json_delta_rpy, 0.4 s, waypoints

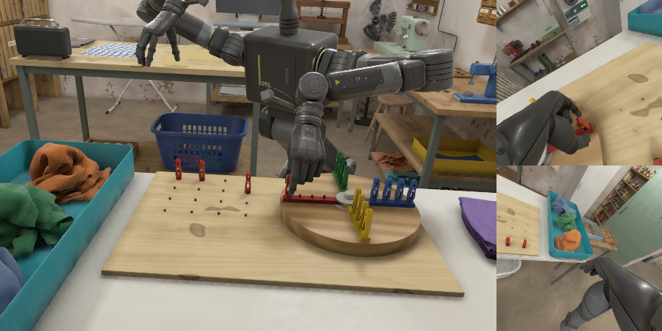R 437 -186 273, 0 0 -100, 100 0 0, 96, tips 15 -12 123, 21 106 124, 4 106 125, -13 107 122, -28 104 102. L 539 353 87, 12 -11 -99, -76 -65 -2, 22, tips 15 -21 124, 15 -73 126, 6 -44 74, -10 -40 66, -21 -39 59. Base. Camera 1253 773 510, -72 -55 -42, -62 78 4

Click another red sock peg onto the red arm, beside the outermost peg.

{"right": {"position": {"x": -0.1, "y": 0.1, "z": 0.0}}, "left": {"position": {"x": -3.5, "y": -33.5, "z": 42.7}, "rotation": {"roll": -0.1, "pitch": -0.1, "yaw": -0.5}, "grip": 0.22, "thumb": {"thumb_x": 0.1, "thumb_y": 0.4, "thumb_z": 0.0}, "index": {"index_x": 0.1, "index_y": -0.1, "index_z": -0.4}, "middle": {"middle_x": 0.0, "middle_y": -0.2, "middle_z": 0.3}, "ring": {"ring_x": 0.0, "ring_y": 0.1, "ring_z": -0.5}, "little": {"little_x": 0.4, "little_y": 0.0, "little_z": 0.5}}}
